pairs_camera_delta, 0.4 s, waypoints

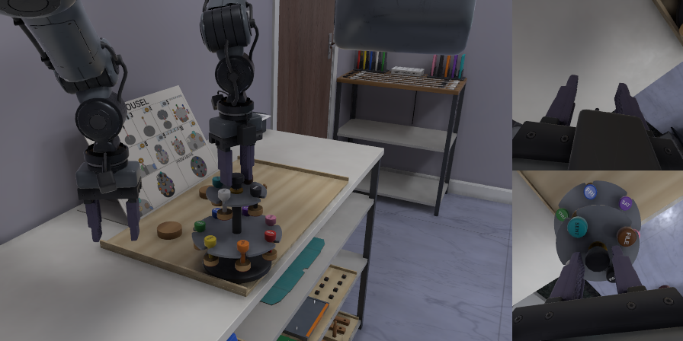R -40 10 975, -1 92 38, 79 -23 56, 39. L -242 106 839, -1 92 38, 100 -2 7, 53. Base. Camera 1420, 0 -92 -38

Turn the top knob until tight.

R: position x=+0 y=+0 z=+0 rotation rx=+0.2 ry=-44.2 rz=-18.8 | base forward=+0 left=+0 turn_left=+0.0
